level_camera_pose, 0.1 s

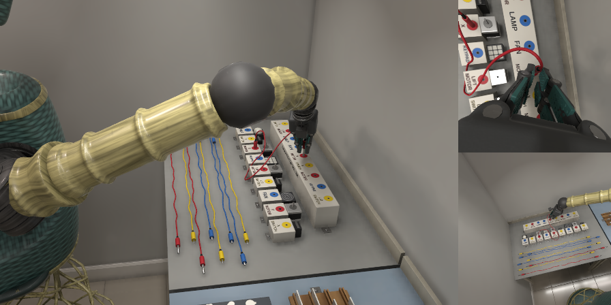R 245 675 1203, 16 91 39, 96 -5 -28, 12. Base. Camera 810, 0 51 86, 100 -1 0
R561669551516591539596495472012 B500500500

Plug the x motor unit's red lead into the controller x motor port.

R561670551516591539596496472000
